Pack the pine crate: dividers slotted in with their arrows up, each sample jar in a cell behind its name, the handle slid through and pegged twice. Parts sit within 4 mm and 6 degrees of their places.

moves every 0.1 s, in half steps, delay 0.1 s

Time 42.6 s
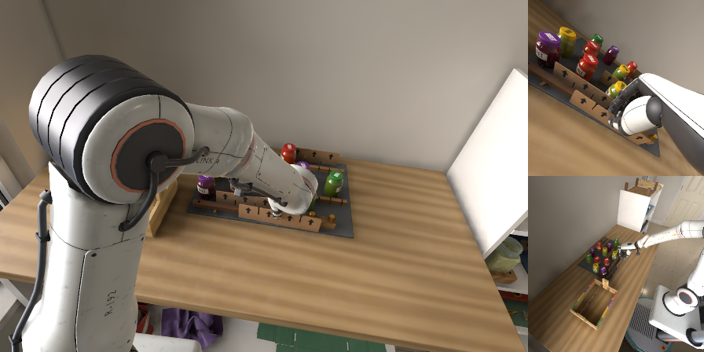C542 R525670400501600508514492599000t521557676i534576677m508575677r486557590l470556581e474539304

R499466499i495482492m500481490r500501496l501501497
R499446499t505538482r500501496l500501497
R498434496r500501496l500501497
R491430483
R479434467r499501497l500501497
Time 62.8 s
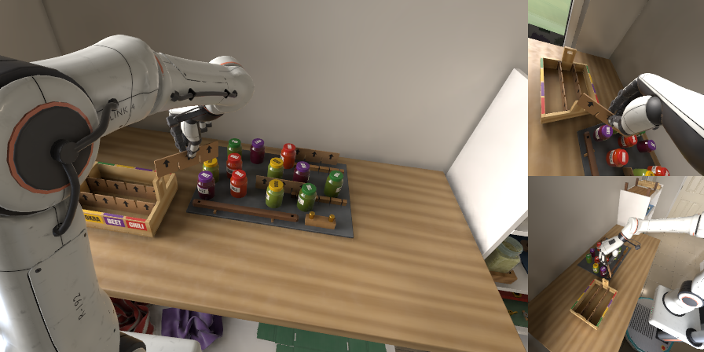C542 R460630414496600506434492575000t521559676i533578677m508576678r486561579l469559573e458535296

R434496501500462503500
R434496501500460503500
R434496501500460503500
R432496502500462503500
R431500501499462501500
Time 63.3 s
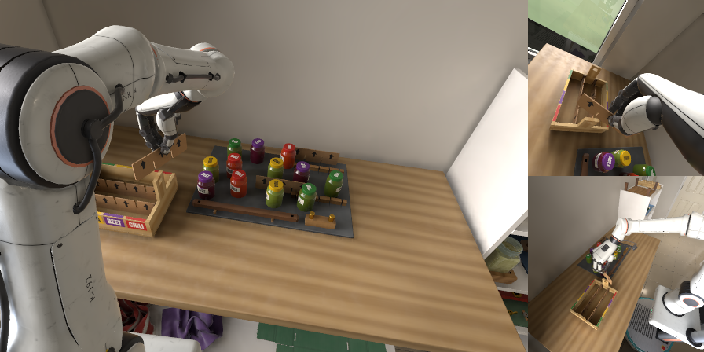C542 R442628415494600504412493547000t521559676i533578677m508576678r486561579l469559573e458536303

R425508501499462501500t501521492
R417522501499462504500
R415544500500470503500
R418562500500480503500
R426576499500490503500
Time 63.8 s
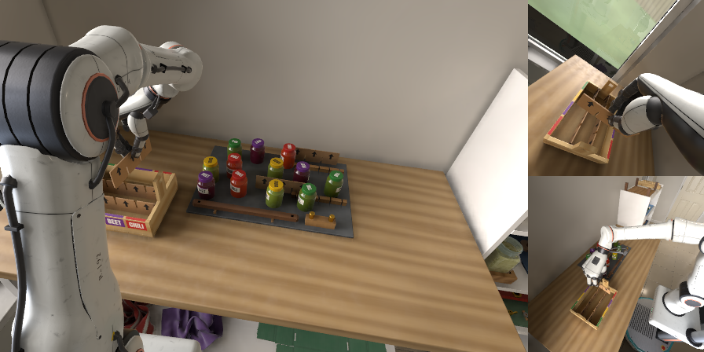C542 R420635415493600501402493517000t521558676i533577677m508576678r486561579l469559573e455540315

R439578498
R455564496
R469544498
R484522499
hold
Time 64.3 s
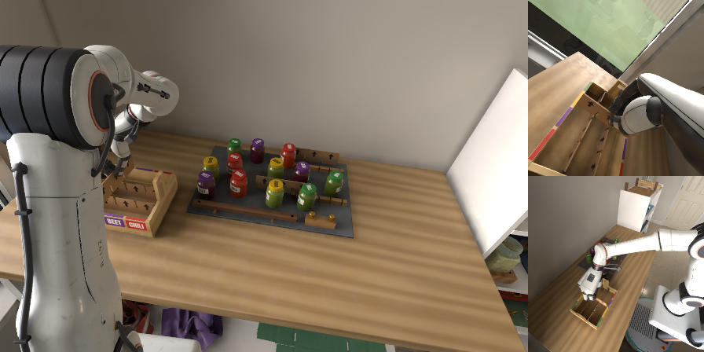C542 R407652414493600500401493514000t521558676i533577677m508576678r486561579l469559573e451544323

R501498496
hold
hold
R503500497501498501500
R503500497504496501500
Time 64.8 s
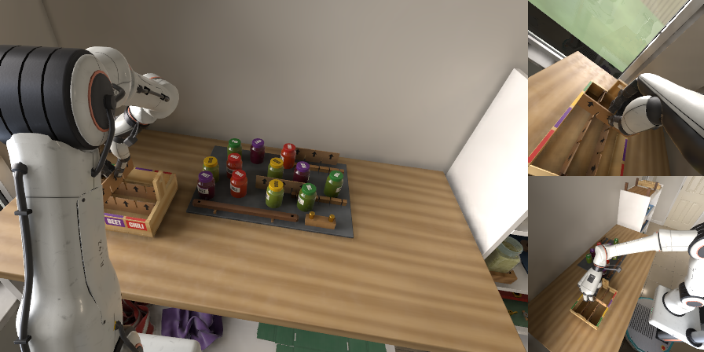C542 R407652414492600501401492514000t521558676i533577677m508576678r486561579l469559573e451544323

R503500497504494501500
R503500494504496501500
R504502496504496501500
R503502497
R501504499
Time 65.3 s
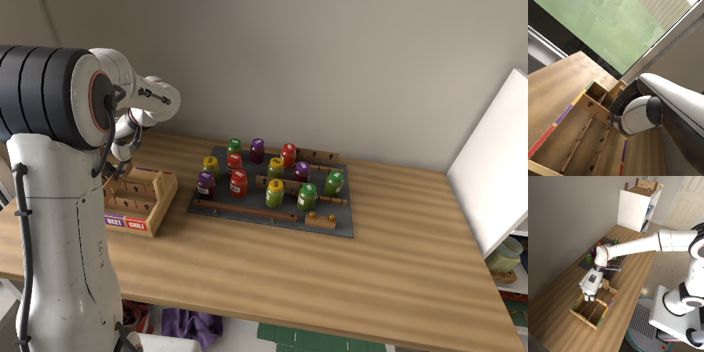C542 R407653414491599505401490509000t521558676i533577677m508576678r486561579l469559573e451544322

R500506497
R501510496
R503512497t500521492m499488494
R501514499
R501514499
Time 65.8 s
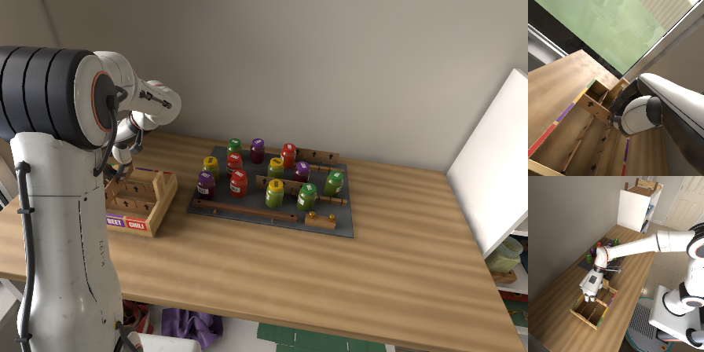C542 R407656414491599505401490509000t521558676i533577677m508576678r486561579l469559573e451544323

R500510497
hold
hold
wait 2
R503498497
R506496497
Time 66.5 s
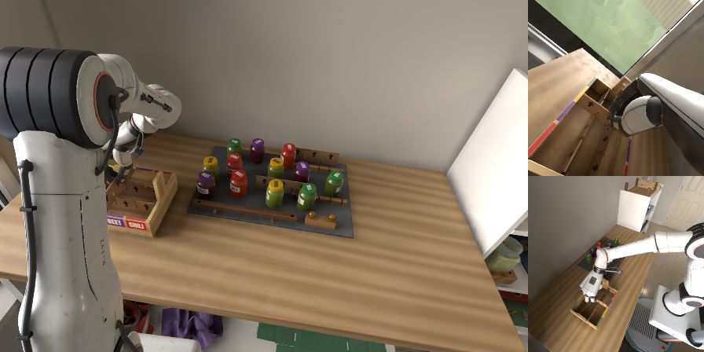C542 R407658414491599505401490509000t521558676i533577677m508576678r486561579l469559573e451545325

hold
hold
hold
R500508497
R501516499
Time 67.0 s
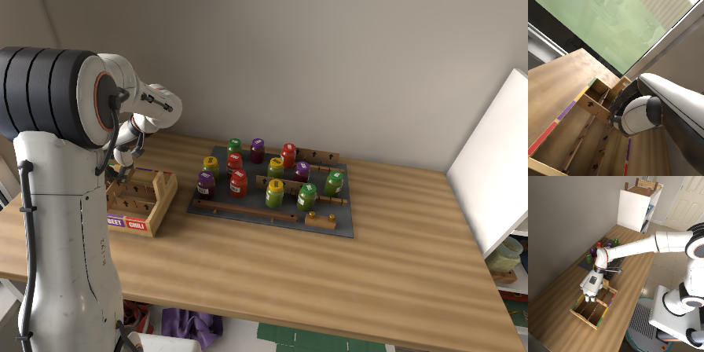C542 R408658414491599505401490510000t521558676i533577677m508576678r486561579l469559573e451545324

R501522499
R503524497
R503526497t500520492m500487493
R501528499
R501528499
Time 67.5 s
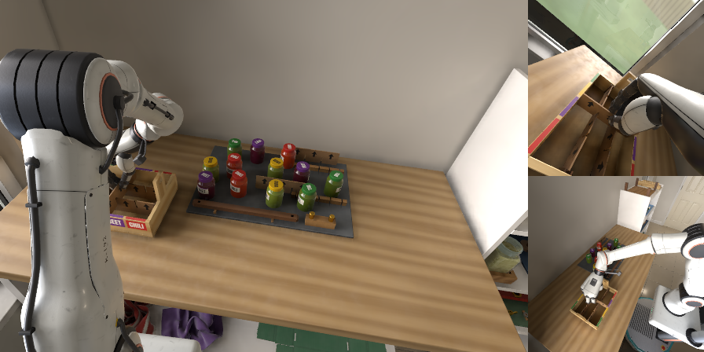C542 R408664414491599504401490509000t521558676i533577677m508576678r486561579l469559573e451547327

R500526497
R500514497
hold
hold
hold
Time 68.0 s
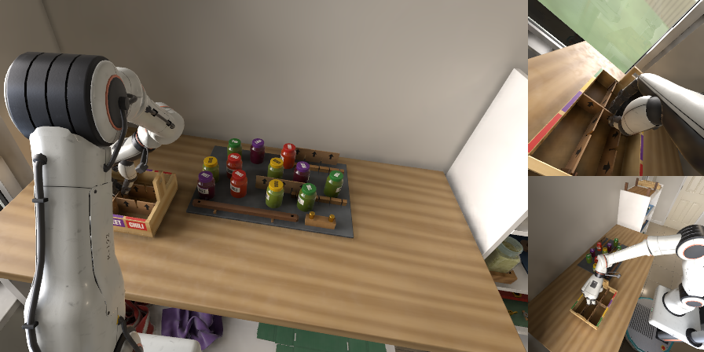C542 R408670414491599504401490509000t521558676i533577677m509576677r486561579l469559573e451548330

Rt500516494i499492497m499491495
Rt500505498i500497499m500497498
Rt500499500i500501500m500501500
Rt500499500i499502500m500501500
Rt500499500i499502500m500502500
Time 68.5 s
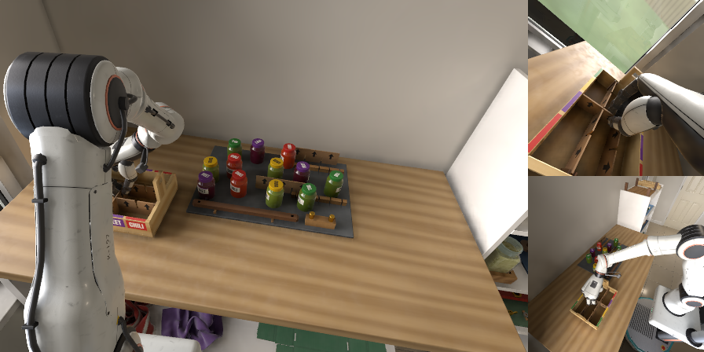C542 R408670414491599505401490510000t521556676i534578677m509578678r486561579l469559573e451548330

Rt500498500i500502500m500502500
Rt500496500i500504500m500504500
Rt500496500i500503500r500499501l500499501
Rt500496500i500501500m500503500r500496504l501497504
Rr500497509l500499504
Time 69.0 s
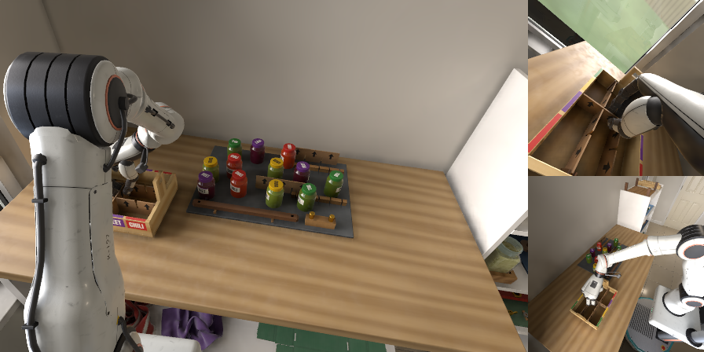C542 R408670414491599505401490510009t521552676i533583677m509582678r486560580l468559573e451548330

R501494499i501500500r500500507l501498507
R501480499r500500504
R503462497r500500503l500500504
R503456497r500500503l501500502
R501462499r500500503l501500502
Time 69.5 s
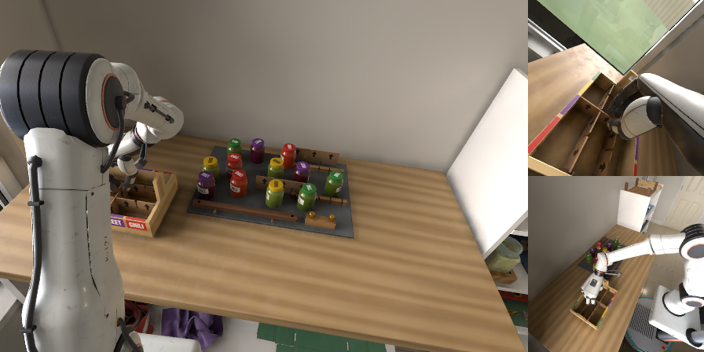C542 R408665414491599505401490510011t521550676i534583677m509583678r486558590l469556581e451547328

R501476499r500500503l501500502
Rl500500502
Rr500499502
hold
Ri500501501
Rt500492502i500510503m499496497
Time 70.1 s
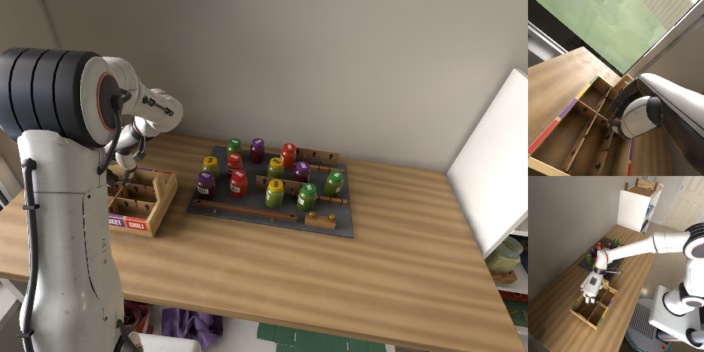C542 R408661414491599505401490510011t521550676i534583677m509583678r486557594l469556584e451545326

Rt500473504i499531505m498482479
Rt500455503i493549502m499476453
Rt500447497i489548496m500485440
R500498497t501461494i491532493m502499455
Ri494515495
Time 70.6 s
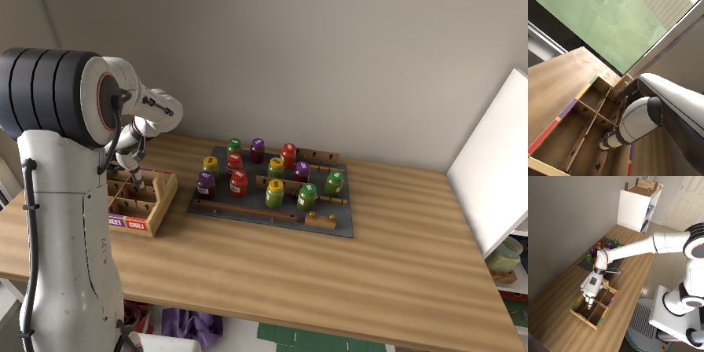C542 R408661414491599505401490510081t521496678i525639679m508559617r486557594l469556584e451545326

Rt500493498
Ri499501500
hold
hold
hold
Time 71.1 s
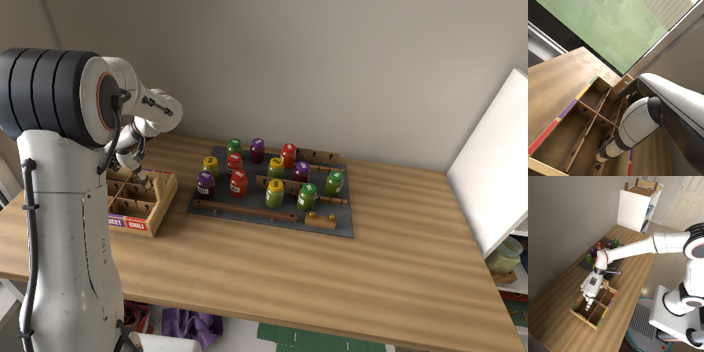C542 R408661414491599505401490509100t521484675i522649676m509562606r486557594l469556584e451545326

R501474499t500509502i500498501
R504450498t501514502i500492502
R513428501500504500500t500516501i499490501
R526422508500508500500t500512500i500489501
R550428520500518500500t500510500i500488500
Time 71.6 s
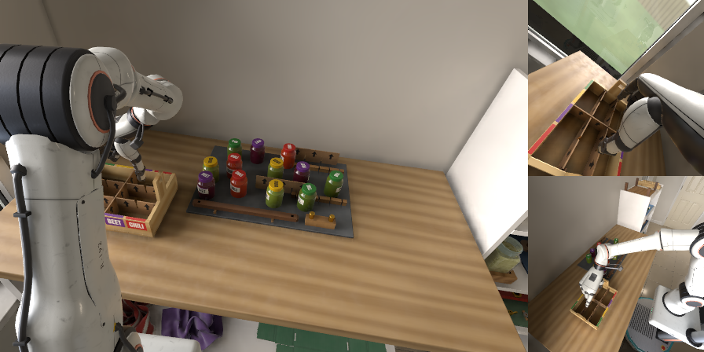C542 R409649415491599505401490512078t522500677i521638678m509562606r486557594l469556584e452543321

R573448530499528501500t500512500i500488500
R587472535499534501500t500513500i500489500
R597486539500536500500t500511500i500489500
R597496539500536500500t500509500i500489500
R599496541500536500500t500509500i500489500
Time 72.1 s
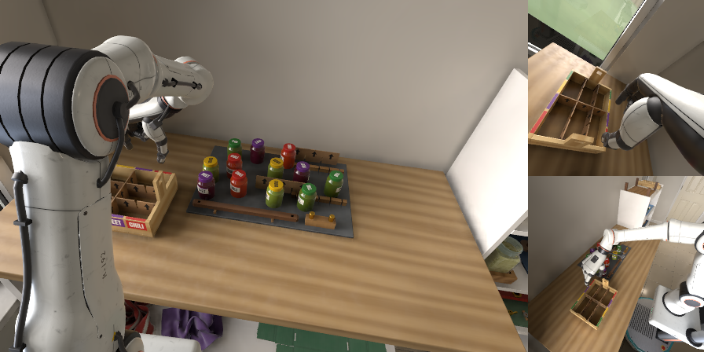C542 R431640425491599507408489539051t522518677i521619678m509562606r486557594l469556584e457541317

R597496539500536500500t500509500i500488500
R597496539501538499500t500509500i500488500
R597496539501538499500t500509500i500487500
R597496539501538499500t500510500i500487500
R597494539501538499500t500510500i500487500
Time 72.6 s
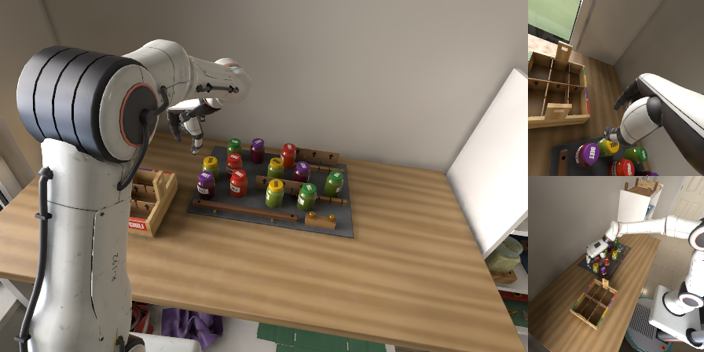C542 R457639437493599508428489568027t521532677i522599678m509562606r486557594l469556584e463543319

R597496539501538499500t500511500i501487500
R597496539501536499500t500511500i501493500
R597496539500538497500t500503499i500497499
R598496542500538497500t500506498i501491498m500500498r500500498l501500499
R596494541501538499500t500502500i500498500m500500499r499500500l501499500
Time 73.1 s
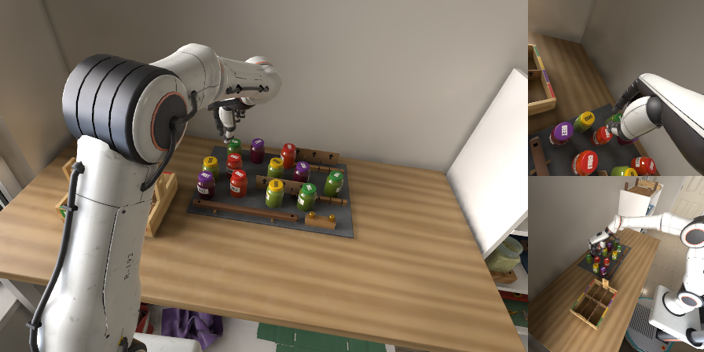C542 R484638449495599509456490589007t522545676i522585678m509562606r486557594l469556584e470546323

R596494541503538497500
R599496541503538497500t499501501r500500501l500500501
R596496541501538499500t500506498i501493498m500500499r500501498l500500499
R598496542501538499500t500502500i500501500m500500501r500501500l501500500
R596496544503538497500l501500500
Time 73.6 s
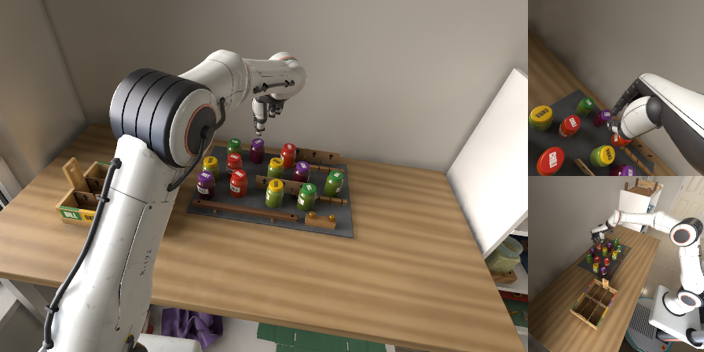C542 R511637461497600509490491599000t521551676i523579677m509562604r486557593l470555584e477552330

R596500541501536496500t500498501r500500501l500500501
R593514541501532496500
R589534540503528497500
R579556536503518497500
R570572530503510497500
